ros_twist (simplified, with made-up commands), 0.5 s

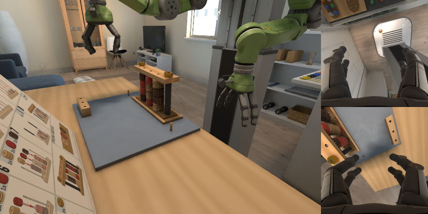R 494 -174 1012, 0 0 -100, 91 -42 0, 70, tips 18 -43 147, 18 43 146, -18 43 147, -18 -43 146. L 142 196 808, 0 0 -100, -26 -97 0, 126, tips 18 74 147, 18 -74 147, -18 -74 147, -18 74 147. Base. Camera 665 528 1095, -47 -77 -43, -85 52 0

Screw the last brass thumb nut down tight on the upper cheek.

finished: true
